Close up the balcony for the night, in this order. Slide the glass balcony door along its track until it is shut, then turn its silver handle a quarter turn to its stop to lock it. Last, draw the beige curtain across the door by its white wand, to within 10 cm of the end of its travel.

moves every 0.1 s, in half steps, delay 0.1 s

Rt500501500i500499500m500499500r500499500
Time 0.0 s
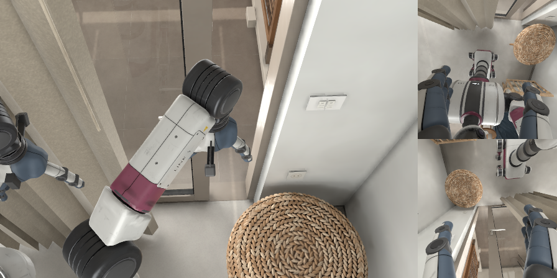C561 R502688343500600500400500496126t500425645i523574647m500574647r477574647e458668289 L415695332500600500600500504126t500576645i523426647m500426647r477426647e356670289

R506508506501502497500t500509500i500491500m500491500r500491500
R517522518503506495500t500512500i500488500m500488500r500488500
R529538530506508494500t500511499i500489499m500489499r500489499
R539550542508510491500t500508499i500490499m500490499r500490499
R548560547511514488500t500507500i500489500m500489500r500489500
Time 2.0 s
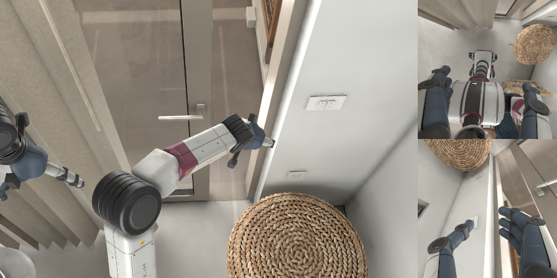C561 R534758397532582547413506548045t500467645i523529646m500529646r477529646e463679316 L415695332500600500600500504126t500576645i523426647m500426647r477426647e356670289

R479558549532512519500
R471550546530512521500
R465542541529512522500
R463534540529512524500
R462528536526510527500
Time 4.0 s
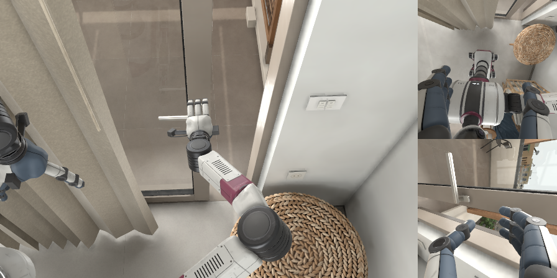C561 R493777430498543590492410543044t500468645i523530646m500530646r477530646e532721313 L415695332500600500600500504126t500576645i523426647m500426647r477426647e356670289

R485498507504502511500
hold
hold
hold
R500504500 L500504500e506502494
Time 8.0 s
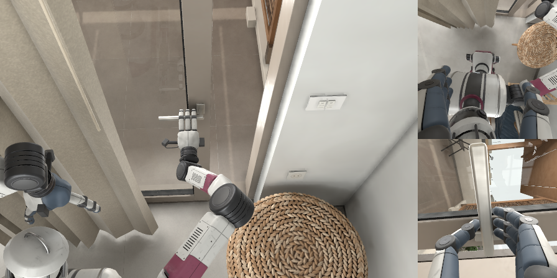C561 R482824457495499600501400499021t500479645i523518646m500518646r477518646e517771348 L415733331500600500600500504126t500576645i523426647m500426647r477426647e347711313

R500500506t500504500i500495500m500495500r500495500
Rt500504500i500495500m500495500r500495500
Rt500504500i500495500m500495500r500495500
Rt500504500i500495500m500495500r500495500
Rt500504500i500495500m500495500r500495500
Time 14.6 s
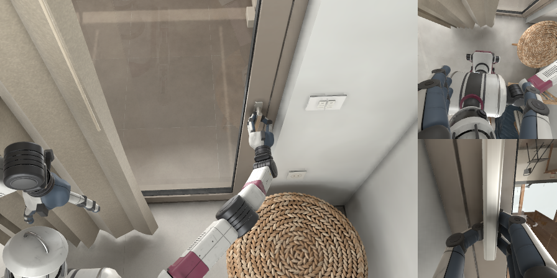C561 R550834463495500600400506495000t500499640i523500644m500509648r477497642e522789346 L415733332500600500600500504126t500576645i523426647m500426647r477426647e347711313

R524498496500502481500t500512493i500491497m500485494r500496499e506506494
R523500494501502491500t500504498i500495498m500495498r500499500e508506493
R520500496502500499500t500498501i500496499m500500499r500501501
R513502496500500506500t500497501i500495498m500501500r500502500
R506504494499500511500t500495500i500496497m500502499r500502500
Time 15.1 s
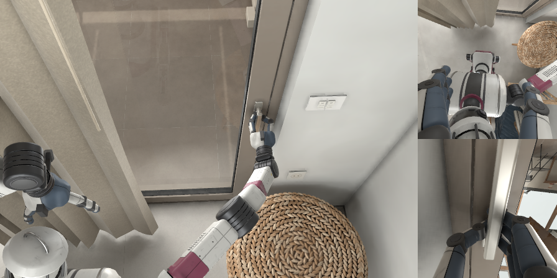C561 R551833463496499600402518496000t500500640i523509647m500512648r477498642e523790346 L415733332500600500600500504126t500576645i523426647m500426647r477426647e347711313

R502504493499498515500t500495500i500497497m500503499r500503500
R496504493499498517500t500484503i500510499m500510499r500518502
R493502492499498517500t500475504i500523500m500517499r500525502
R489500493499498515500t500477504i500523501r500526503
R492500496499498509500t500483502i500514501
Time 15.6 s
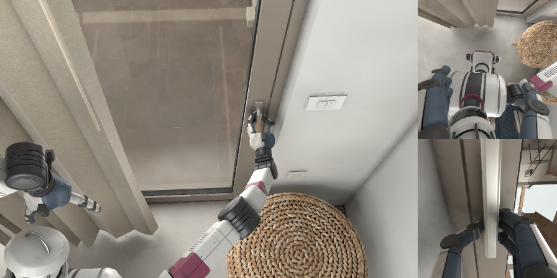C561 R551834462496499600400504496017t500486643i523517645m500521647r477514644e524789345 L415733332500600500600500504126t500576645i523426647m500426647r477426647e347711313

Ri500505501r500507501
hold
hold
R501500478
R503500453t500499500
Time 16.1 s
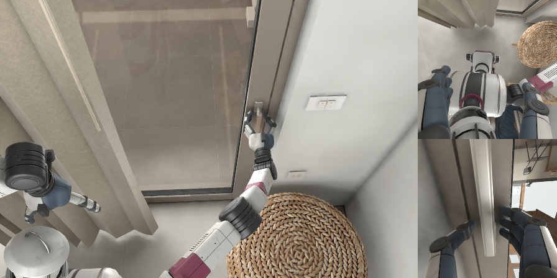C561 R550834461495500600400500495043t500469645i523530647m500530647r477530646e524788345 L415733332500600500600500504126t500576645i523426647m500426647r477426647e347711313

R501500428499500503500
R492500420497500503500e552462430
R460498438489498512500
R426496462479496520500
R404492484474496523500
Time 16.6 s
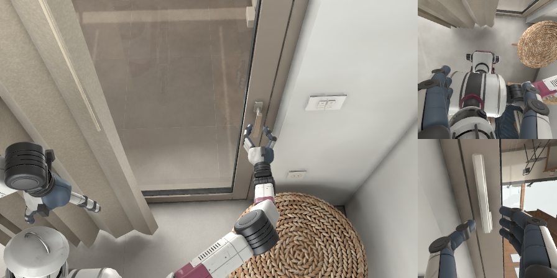C561 R547834445496503600400496496044t500469645i523530647m500530647r477530646e535778331 L415733331500600500600500504126t500576645i523426647m500426647r477426647e347711313

R396490497473494526500
R394486504473492526500
R394480506475490525500
R394476506477490525500e483458506
R394472504477488525500
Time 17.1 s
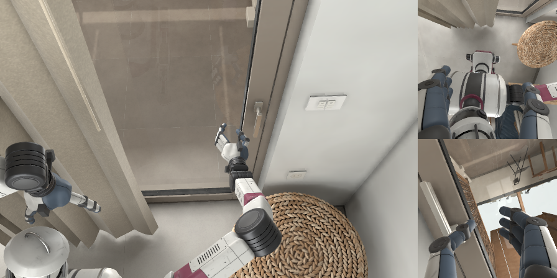C561 R520831444487524596404472495044t500469645i523530647m500530647r477530646e533764328 L415733332500600500600500504126t500576645i523426647m500426647r477426647e347711313

R396466503479486524500
R399462500482486523500
R402456497487484519500
R404452492489482518500
R410444488493480517500
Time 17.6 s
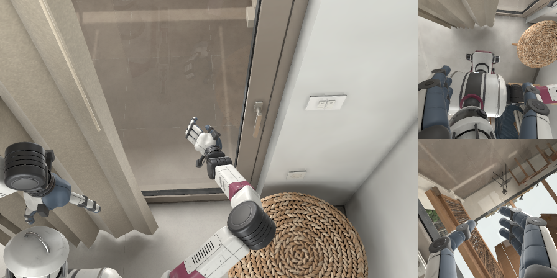C561 R492822444470536588413451491044t500469645i523530647m500530647r477530646e528756329 L415733332500600500600500504126t500576645i523426647m500426647r477426647e347711313

R414438483496480514500
R422432476500478513500
R427428470506476511500
R437424464509476508500
R444420460513476506500
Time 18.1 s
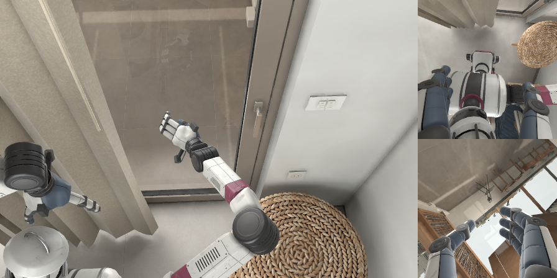C561 R469805438450533580423441476044t500469645i523530647m500530647r477530646e532759325 L415733332500600500600500504126t500576645i523426647m500426647r477426647e347711313

R451416455518474504500
R460414450522474501500
R471414446525476500500
R475412443527476497500
R478412442528476497500
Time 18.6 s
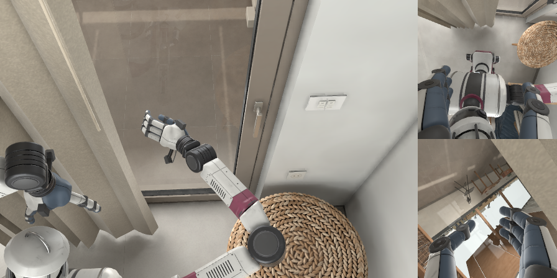C561 R457782426433520571432445451044t500469645i523530647m500530647r477530646e540771319 L415733332500600500600500504126t500576645i523426647m500426647r477426647e347711313

R481414439530476496500
R486416439530476496500
R488416439530476494500
R490416438529476492500
R492416437531478492500
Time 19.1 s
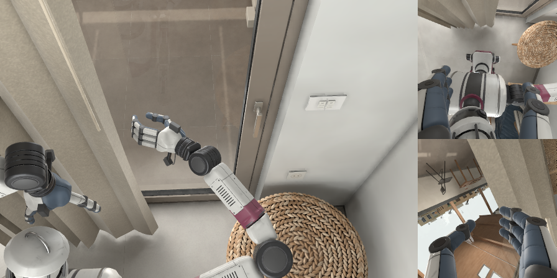C561 R452761411421507560442463428044t500469645i523530647m500530647r477530646e544777313 L415733332500600500600500504126t500576645i523426647m500426647r477426647e347711313

R489416436531478492500
R485418436529480492500
R482428441523482492500
R479440450518486492500
R482454464515490493500
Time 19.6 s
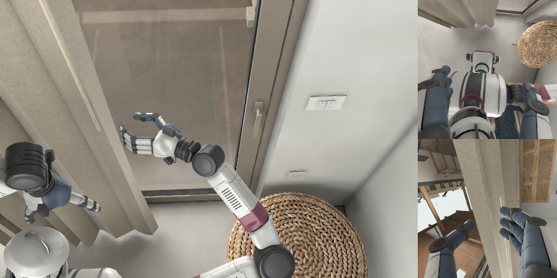C561 R449737392410500544457491410044t500469645i523530647m500530647r477530646e544775312 L415733332500600500600500504126t500576645i523426647m500426647r477426647e347711313

R485468475509492495500
R491482486
R496492493502498499500
hold
hold
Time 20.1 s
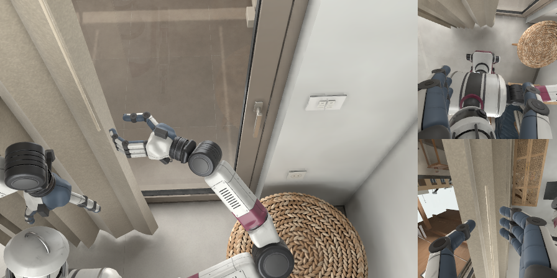C561 R445730386408500538462499408044t500469645i523530647m500530647r477530646e543772313 L415733332500600500600500504126t500576645i523426647m500426647r477426647e347711313

hold
R479500507
R456500515t500504500i500496500m500496500r500496500
R436502524t500505500i500495500m500495500
R425502527i500495500m500495500r500496500
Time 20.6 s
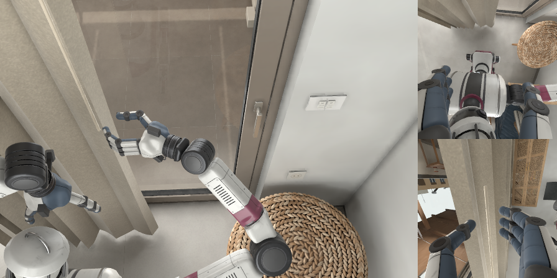C561 R439730388407500538462500407041t500470645i523529647m500528647r477528646e541770316 L415733332500600500600500504126t500576645i523426647m500426647r477426647e347711313

R429502528t500504500i500495500m500495500r500496500
R440500522t500504500i500495500m500495500r500496500
R457500517t500504500i500495500m500495500r500496500
R472500511t500504500i500495500m500495500r500496500
R487502506t500504500i500495500m500495500r500496500
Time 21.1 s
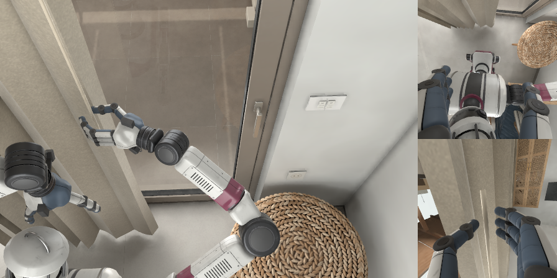C561 R423730394407500538462500407027t500476645i523521647m500521647r477522646e534763326 L415733332500600500600500504126t500576645i523426647m500426647r477426647e347711313

Rt500504500i500495500m500495500r500496500
Rt500504500i500495500m500495500r500496500
Rt500504500i500495500m500495500r500496500
R500500500t500504500i500495500m500495500r500496500
Rt500504500i500495500m500495500r500496500
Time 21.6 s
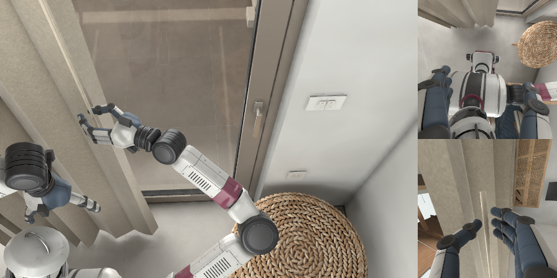C561 R422730395408500538462500408015t500481645i523514647m500514647r477516646e533763327 L415733332500600500600500504126t500576645i523426647m500426647r477426647e347711313

Rt500504500i500495500m500495500r500496500
R506500500500502500500t500504500i500495500m500495500r500496500
R515500501t500504500i500495500m500495500r500496500
R532500502500504500500t500504500i500495500m500495500r500496500
R547500503500508500500t500504501r500496501
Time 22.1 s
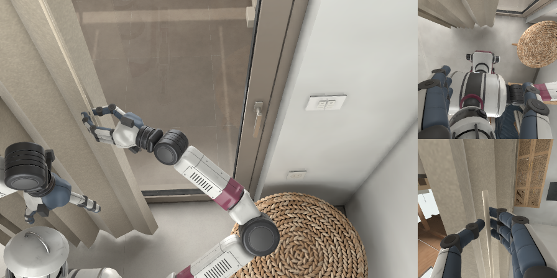C561 R425730395408500539461500408002t500487645i523507647m500507647r477511646e534763326 L415733332500600500600500504126t500576645i523426647m500426647r477426647e347711313

R565498504501512502500t500504500i500499499m500499499r500496500
R582498504501514502500t500505500i500500499m500500499r500495500
R597500505501516502500t500501499i500498499m500498499r500499499
R608500506503518503500t500507497i500494498m500494498r500497498
R609500505503518503500t500515492i500489496m500488496r500492496
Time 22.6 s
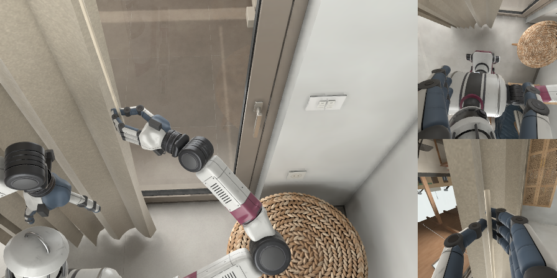C561 R442730396413499549451500413000t500491645i523506647m500507647r477506647e541768316 L415733332500600500600500504126t500576645i523426647m500426647r477426647e347711313

R610500507501518504500t500518490i500488495m500487494r500490495
R610500507501518502500t500510495i500495498m500490496r500495498
R612500507501520502500t500510495i500497499
R611500505503520501500t500518489i500494497m500483492r500494497
R609500505503518503500t500522486i500492496m500481491r500492496
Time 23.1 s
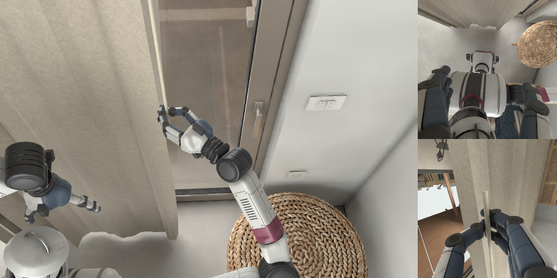C561 R472730398422495563437500422000t500495643i523497644m500507648r477500644e547777303 L415733332500600500600500504126t500576645i523426647m500426647r477426647e347711313

R610500507503518503500i500492496r500492496
R609500505503518501500i500495497
R611498505503520501500t500520487i500497498m500479490
R611498505501520504500i500498499
R611500503503518503500
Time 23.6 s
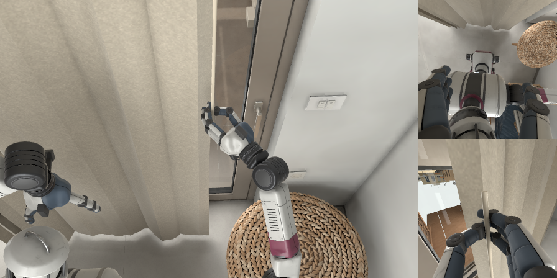C561 R505730400436492576423500436000t500498642i523492641m500508648r477496642e549784294 L415733332500600500600500504126t500576645i523426647m500426647r477426647e347711313

R609500503503518501500
R611500503503520501500r500495498
R611498503503520503500
R611498505503520503500
R611500505503520503500i500499500r500494497
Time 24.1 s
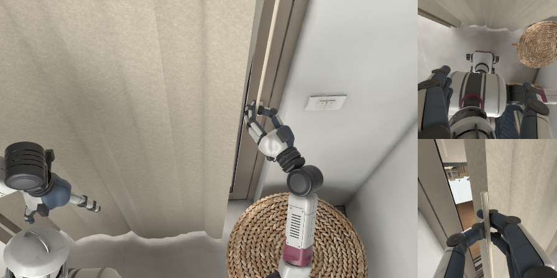C561 R534730401450489586414500449000t500498642i523491641m500508648r477496642e550786291 L415733332500600500600500504126t500576645i523426647m500426647r477426647e347711313

R611500503503520501500
R611500503503518501500m500478490
R611498505503520503500
R611498503503520503500
R604498501503518501500i500497498
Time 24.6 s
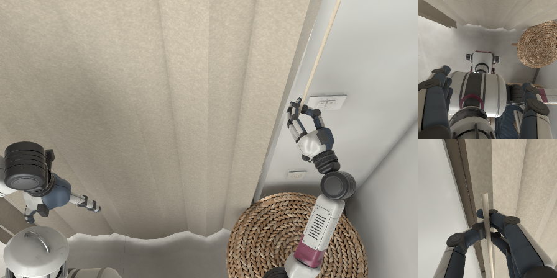C561 R561730403463486592407500463000t500499642i523491641m500509648r477496642e549784294 L415733332500600500600500504126t500576645i523426647m500426647r477426647e347711313

R592498503503516501500
R577498502503514501500
R561498500503512501500i500499500
R546498499503510501500
R535498499503508501500
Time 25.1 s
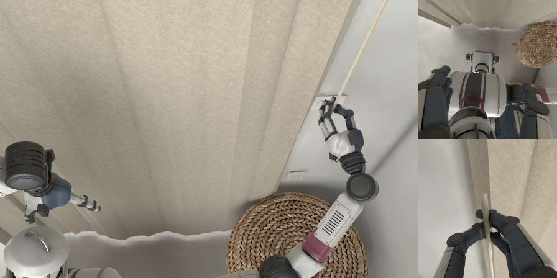C561 R585730404476484596403500476000t500499642i523490640m500509648r477496642e548778300 L415733332500600500600500504126t500576645i523426647m500426647r477426647e347711313

R527498499
R522498497501504502500t500519487i500498499
R518500496
Ri500494497
Rt500518488i500493496
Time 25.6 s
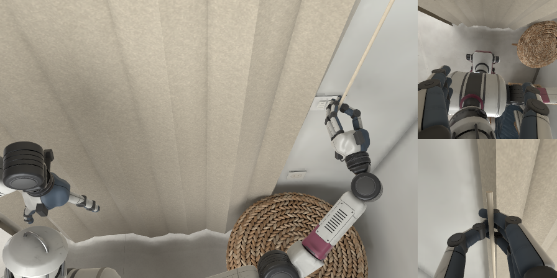C561 R589729404480484597402500479000t500500641i523495643m500509649r477501644e547776303 L414733332500600500600500504126t500576645i523426647m500426647r477426647e347711313

hold
Ri500493496
R506502498t500506495i500503500m500487493r500499498
R497502499500500500500t500482503i500523504m500510499r500515502
R496502499t500464504i500537504m500529499r500529502
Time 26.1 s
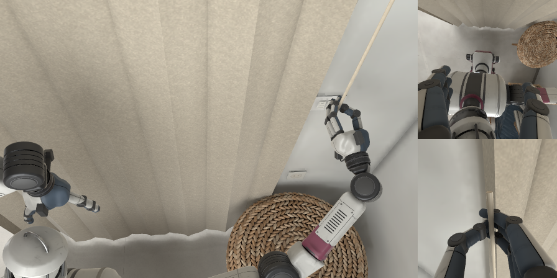C561 R589729404480483597402500480000t500500641i523497643m500510649r477502645e547776302 L415733332500600500600500504126t500576645i523426647m500426647r477426647e347711313

Rt500467504m500524499r500534501
Rt500471502i500520501m500519499r500526500
R496498499t500484500i500513500m500509499r500513500
R501500491m500504499
R504502480
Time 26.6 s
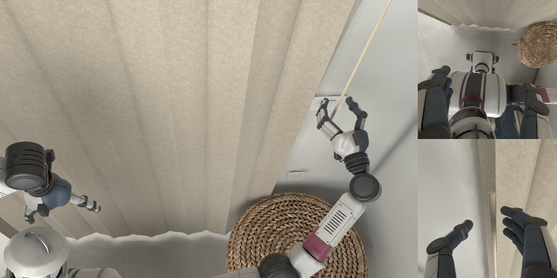C561 R588730404480484597402500480057t500463645i523534647m500537647r477538647e547777301 L415733332500600500600500504126t500576645i523426647m500426647r477426647e347711313

R507504466
R509508453
R514512436
R516512427
R514512430
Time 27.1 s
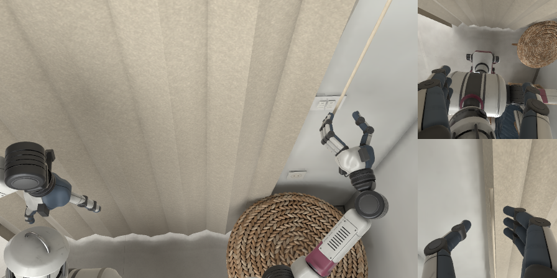C561 R591732392480484597402500480060t500460645i523537647m500538647r477538647e549782294 L415733332500600500600500504126t500576645i523426647m500426647r477426647e347711313

R512510437
R509508451
R507506464
R504502482
R502500493
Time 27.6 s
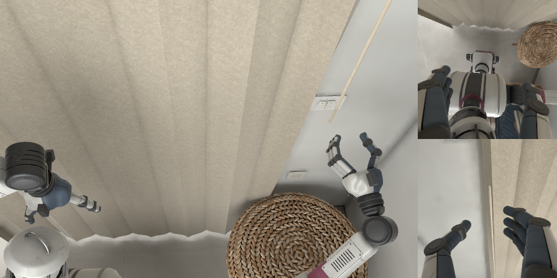C561 R593734378480484597402500480060t500460645i523537647m500538647r477538647e550789287 L415733332500600500600500504126t500576645i523426647m500426647r477426647e347711313

hold
R500500500
hold
hold
hold
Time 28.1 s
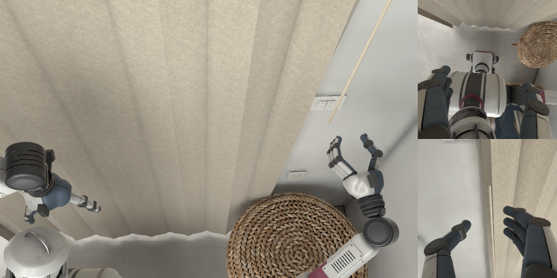C561 R594734378480484597402500480060t500460645i523537647m500538647r477538647e550789287 L415733332500600500600500504126t500576645i523426647m500426647r477426647e347711313

hold
hold
hold
hold
hold
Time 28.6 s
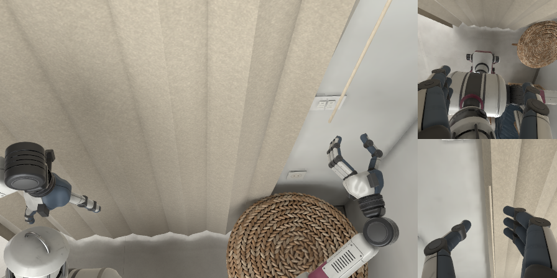C561 R594734378480484597402500480060t500460645i523537647m500538647r477538647e550789287 L415733332500600500600500504126t500576645i523426647m500426647r477426647e347711313

hold
hold
hold
hold
hold
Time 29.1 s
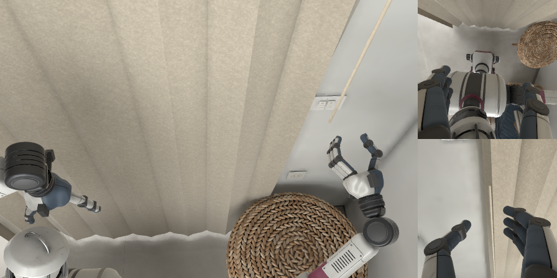C561 R594734378480484597402500480060t500460645i523537647m500538647r477538647e550789287 L415733332500600500600500504126t500576645i523426647m500426647r477426647e347711313

done
